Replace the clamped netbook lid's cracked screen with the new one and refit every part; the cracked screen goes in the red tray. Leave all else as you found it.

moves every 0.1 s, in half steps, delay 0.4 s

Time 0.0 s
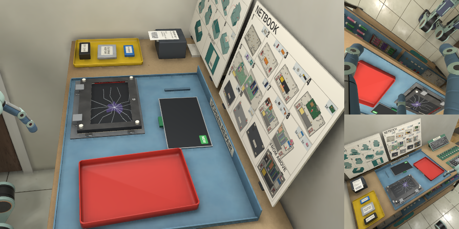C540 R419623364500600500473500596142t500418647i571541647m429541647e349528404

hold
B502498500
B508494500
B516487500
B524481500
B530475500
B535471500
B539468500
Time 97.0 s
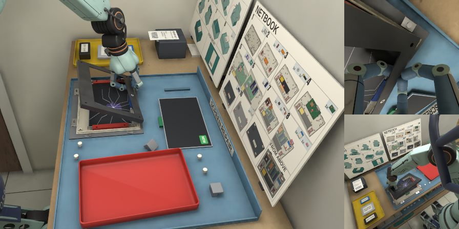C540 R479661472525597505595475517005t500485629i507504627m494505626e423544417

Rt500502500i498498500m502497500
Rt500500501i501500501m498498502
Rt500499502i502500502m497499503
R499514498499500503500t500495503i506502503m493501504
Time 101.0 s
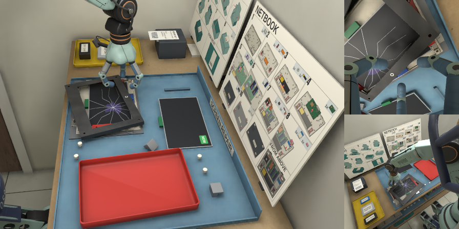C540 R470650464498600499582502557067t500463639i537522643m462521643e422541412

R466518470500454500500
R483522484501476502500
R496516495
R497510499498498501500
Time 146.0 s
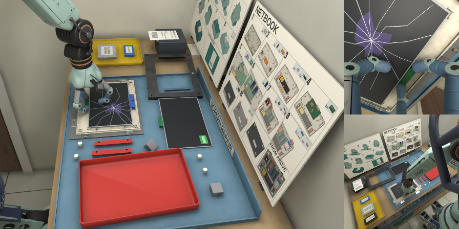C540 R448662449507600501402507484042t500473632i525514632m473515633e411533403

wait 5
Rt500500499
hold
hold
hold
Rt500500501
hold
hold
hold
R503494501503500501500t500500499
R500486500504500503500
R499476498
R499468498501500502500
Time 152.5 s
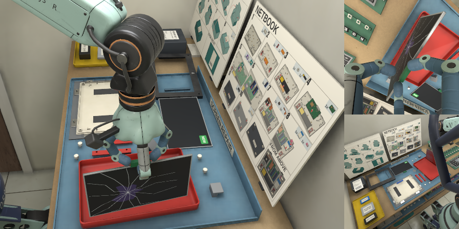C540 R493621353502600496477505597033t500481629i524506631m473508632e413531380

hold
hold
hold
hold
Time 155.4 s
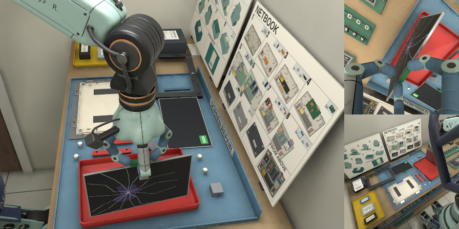C540 R493621353502600496477505597033t500481629i524506631m473508632e413531380

R490518540499502498500
R484512563499502498500
R483516570501500497500t500500499
R484522569503500496500
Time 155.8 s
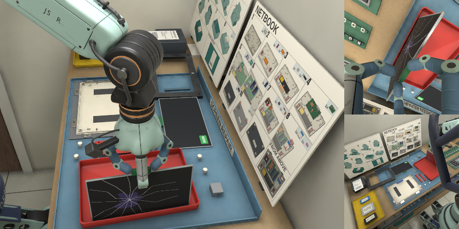C540 R494628353503600495484505599033t500481629i524505631m472508632e415532379

R485530567
R485538565501500497500
R486544558501498497500
R487550551503498496500
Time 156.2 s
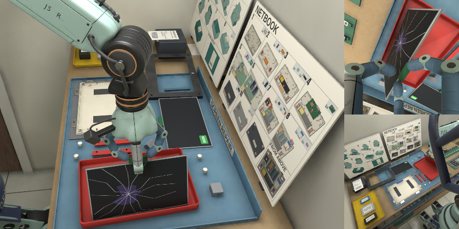C540 R491631365505600495485506599033t500481629i524505630m472508632e412530382

R490558540
R491566528501498497500m519497490
R495570518501498497500i483499492
R498570510501498497500
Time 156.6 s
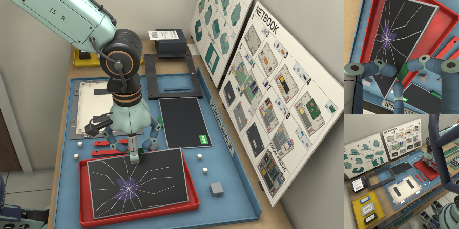C540 R487641380507600495484506599033t500481628i524505630m472508633e411530385

R500558504
R500540500502498499500
R499518498
hold
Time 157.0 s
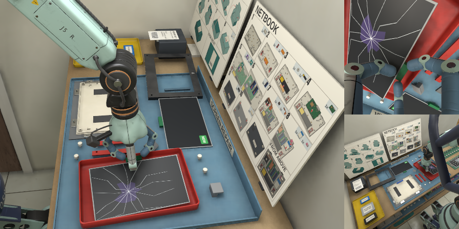C540 R486655385509599496484506598033t500481628i524505630m472508633e417533386

hold
hold
R500500500
hold
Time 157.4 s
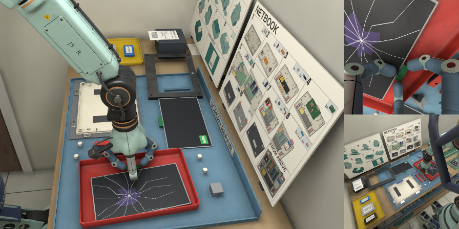C540 R486663386510599497482505598033t500481628i524505630m472508633e423536386

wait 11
R500498500t500499501i485498493m517496491
R500496500t500494504i492502498m511500496
R500496500t500488505i502508503m502505501
Rt500487505i507510505m497507503
Ri508511505m497508502
R500496500t500495502i505508503
R501478502i501504501m499503501
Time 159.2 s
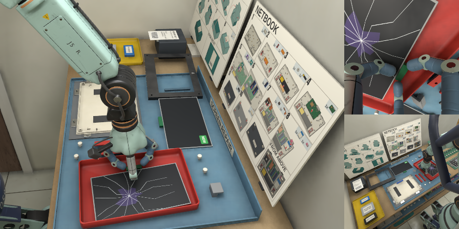C540 R486662386510599497483505598034t500479629i524505630m472508633e422535386

R503460507500494500500t500499501
R513450532500470500500
R524454559498444501500
R536470580496426502500
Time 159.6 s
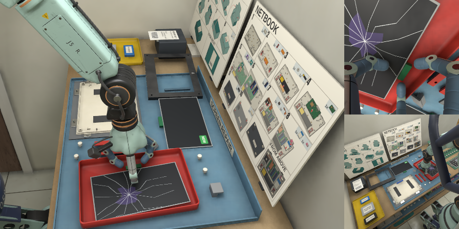C540 R486662386510599497483505598052t500467634i531516635m471517635e422535386

R540490587496418502500
R540500589498416501500
R540502592498414501500
R540502592498414501500
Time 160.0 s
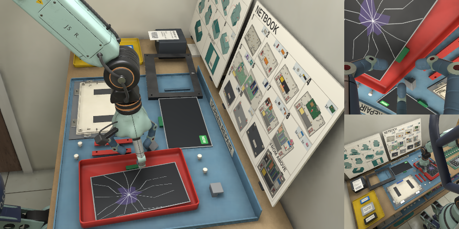C540 R489652392510599498462505592054t500466635i530518636m470518636e418533387

R540502589498416501500
R539504586499418498500
R532510576499428498500
R519526549500454500500
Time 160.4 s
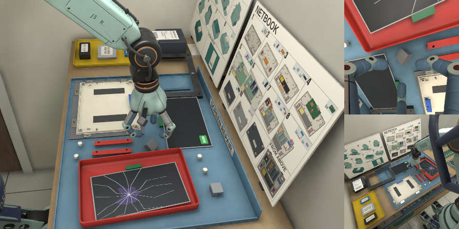C540 R498651412509600502414507551054t500466635i530518636m470518636e425538393

R509536518502482499500
R503524501
R499508498
hold
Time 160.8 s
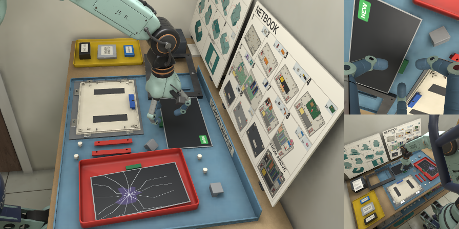C540 R506652430506600504400507494054t500466635i530518636m470518636e433545400

hold
R498512501
R497524504
R499526503
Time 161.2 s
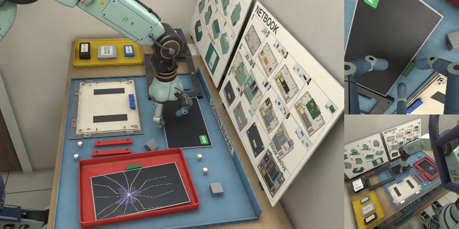C540 R507657433506600506401507485054t500466635i530518636m470518636e436547402

R500520500
R499512498
hold
R500500500
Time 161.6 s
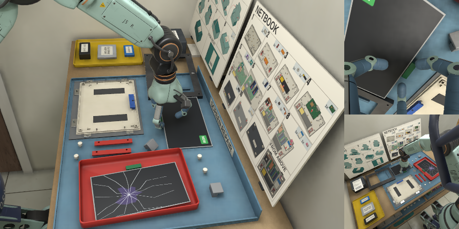C540 R507659433506600506401507486054t500466635i530518636m470518636e437548402

hold
Rt500505498i495497497m504497497
R500502500t500506497
R500504500
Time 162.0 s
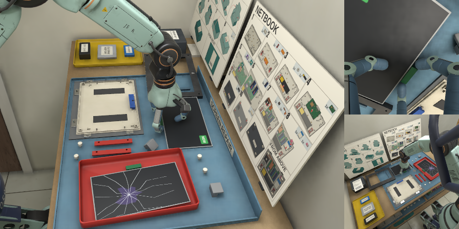C540 R507662433506600506401507486054t500466635i530518636m470518636e438549402

R500504500t500501499i497498499m503498499
R500504500i502501500m499501500
Rt500501500
Rt500498501i497499499m503499499
Rt500502499i490495496m510495496
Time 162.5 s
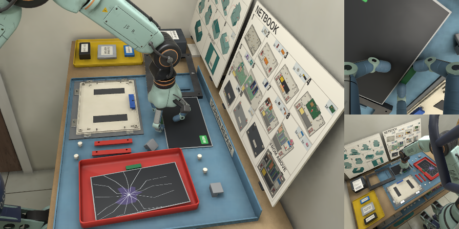C540 R507663433506600506401507486044t500471633i526515633m473515633e438549402

Rt500507497i484491492m516491492
Rt500512495i480489488m520489488
Rt500509496
Rt500504498i481494489m519494489
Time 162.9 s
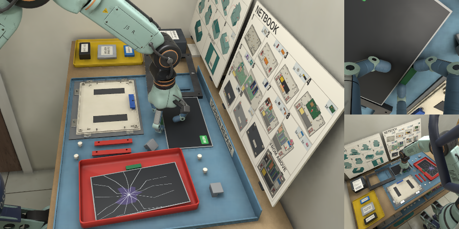C540 R507663433506600506401507486045t500471633i527515633m473515633e438550403

hold
Rt500499501
R500500500
hold
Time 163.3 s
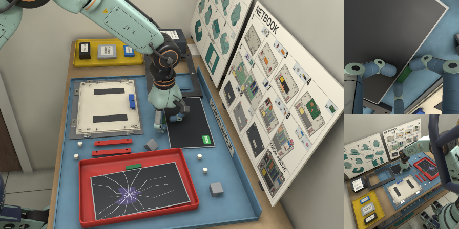C540 R507663433506600506401507486033t500481628i526507632m474507632e438550403

hold
Rt500501500
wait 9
Rm519498490
hold
R500498500
R502480499496498500500
R506458499492498502500
R516434501492498502500
R528416502
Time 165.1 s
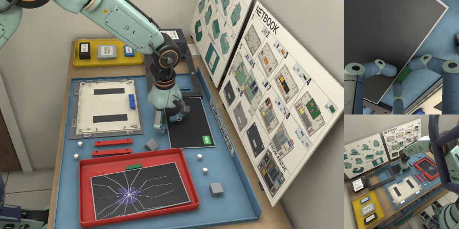C540 R507663433506600506401507486032t500482629i526507632m474506632e438550403

R543414506
R557420508498500501500
R568426507
R571424508
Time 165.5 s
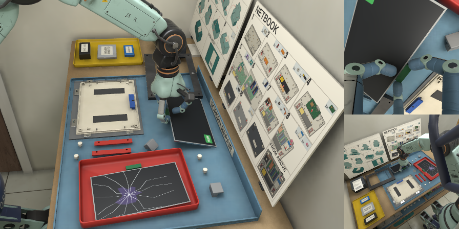C540 R509653433505600501401505484032t500482629i526507631m474506632e437548403

R552420511
R526418517
R474442524499498498500
R424476532
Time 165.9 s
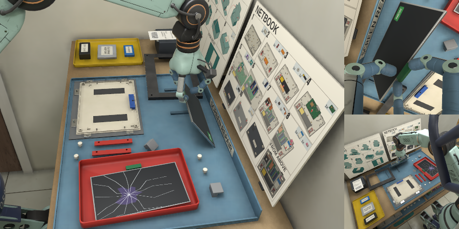C540 R522635434505600500401505484032t500482629i526507631m474506632e439551403

R398494533500498500500
R395498535
R395500535501498502500
R395500535
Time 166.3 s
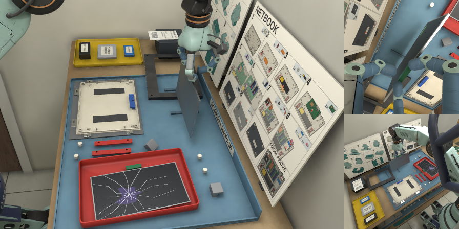C540 R522621438505600500402505483032t500482629i526507631m474506632e441553405

R395498535500498500500
R398498533500498500500
R414498528501498502500
R436498519
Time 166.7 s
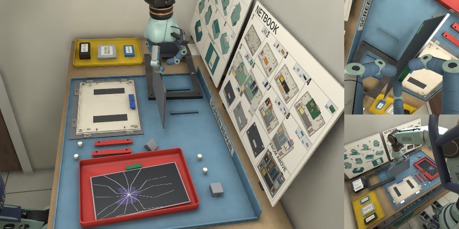C540 R499621446505600500402505482032t500482629i526507631m474506632e426540403

R466500512501498502500
hold
R500500500
hold
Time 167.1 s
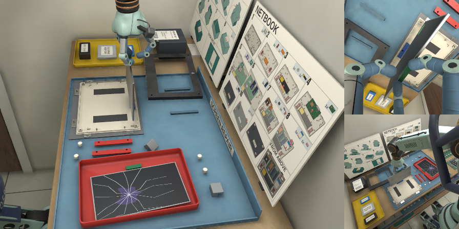C540 R479621453506600500402506481032t500482629i526507631m474506632e413533400

R500498500
hold
hold
hold
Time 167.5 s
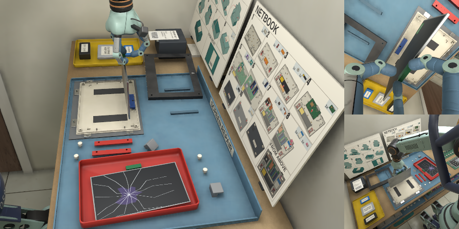C540 R476622454506600500402506480032t500482629i526507631m474506632e411532399

hold
hold
hold
hold
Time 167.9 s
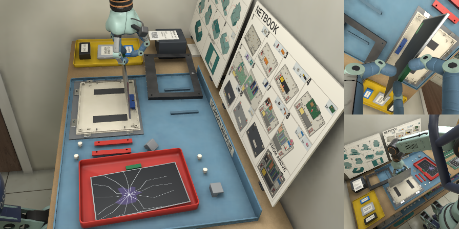C540 R476621454505600500402505480032t500482629i526507631m474506632e411532399

hold
hold
hold
hold
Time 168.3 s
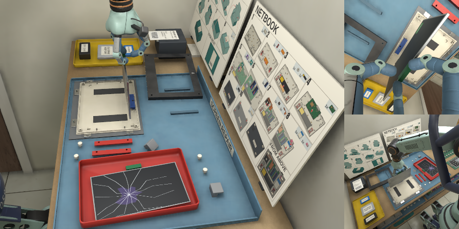C540 R476621454505600500402505480032t500482629i526507631m474506632e411532399

hold
hold
hold
hold
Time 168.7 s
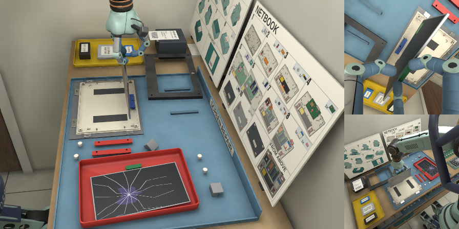C540 R476621454505600500402505480032t500482629i526507631m474506632e411532399

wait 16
R498518501500504500500
R496536502503506501500
R487536500
R471524496
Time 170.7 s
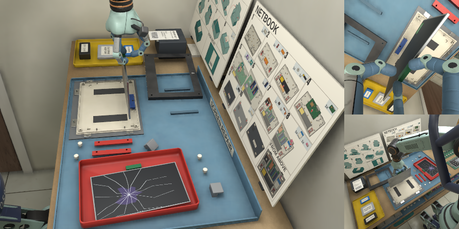C540 R476621454505600500402505480032t500482629i526507631m474506632e411532399

R449514491
R432512488
R425522487501500502500
R426528489503498501500
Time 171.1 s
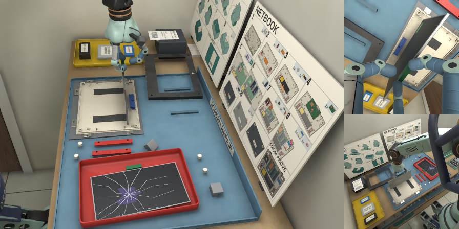C540 R475627454505600501402505483032t500482629i526507631m474506632e412533399

R430536489
R435542489
R442548490501498502500
R449556491
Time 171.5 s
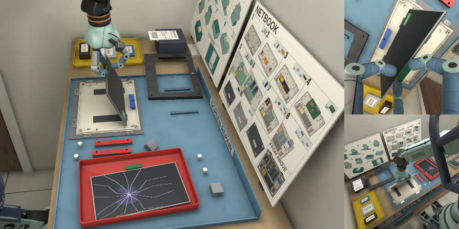C540 R460632451505600502402505483032t500482629i526506631m474506631e405529395

R463566493
R478570495501498502500
R488560499
R496542500
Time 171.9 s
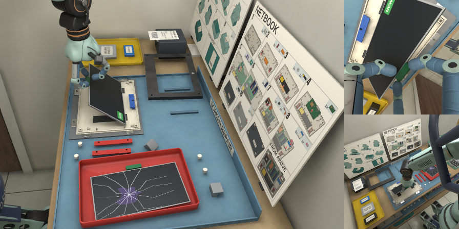C540 R448640449505600503402506481032t500482629i526506631m474506631e401528392

R498520501
R499506498
hold
hold
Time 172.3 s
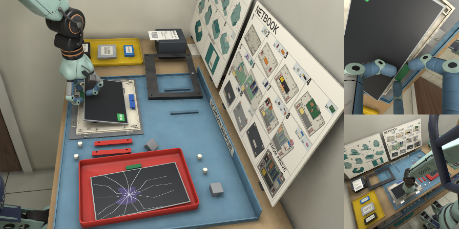C540 R442654448505600503402505480032t500482629i526506631m474506631e405530397

hold
hold
hold
hold
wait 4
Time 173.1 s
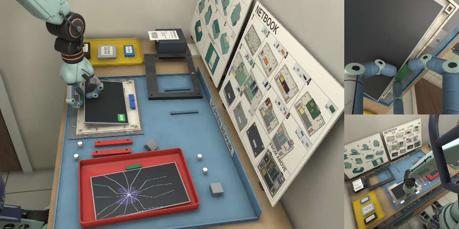C540 R442657448505600503402505480032t500482629i526506631m474506631e406530398

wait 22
R498500501500504500500
R499500503500508500500
R499502503500508500500
R501502502500506500500
R500500500500504500500
hold
hold
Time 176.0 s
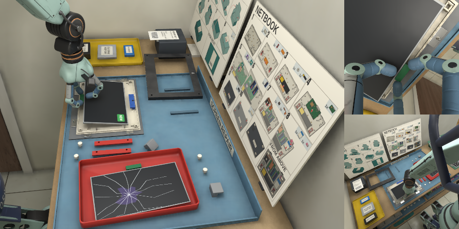C540 R442657449505600503401505484032t500482629i526506631m474506631e406530398

hold
hold
hold
hold
hold
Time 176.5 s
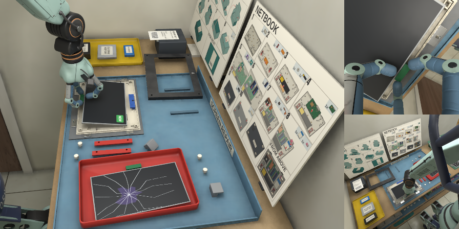C540 R442657449505600503401505486032t500482629i526506631m474506631e407530399

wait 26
R503500501500502500500
R505500502
R508502503
R508506503
R505506502500498500500
R503504501500496500500
R502502499500494500500
R500502500500494500500
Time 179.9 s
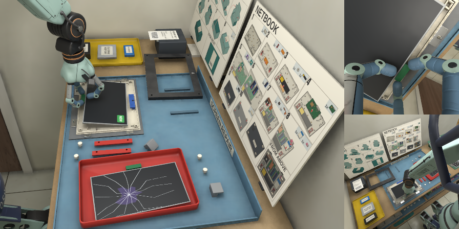C540 R443657449505600503401505487032t500482629i526506631m474506631e407531399

R500502500500496500500
R501502502
R504502500
R508502498
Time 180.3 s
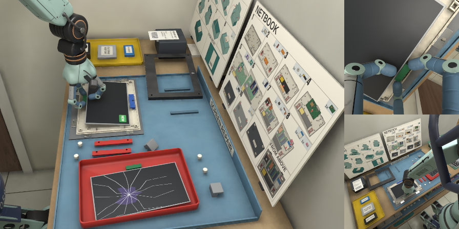C540 R444659449505600503401505484032t500482629i526506631m474506631e408531400

R507504497
R505506497
R502508499500502500500
R500508500
